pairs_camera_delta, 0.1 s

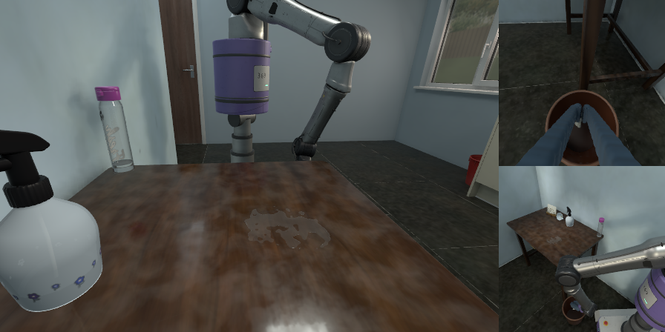R 204 319 986, -10 98 -17, -98 -7 18, 2. Camera 983, 0 -93 -37

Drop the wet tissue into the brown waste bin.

position x=+0 y=+0 z=+0 rotation rx=+0.1 ry=+0.0 rz=-0.1 grip=+4
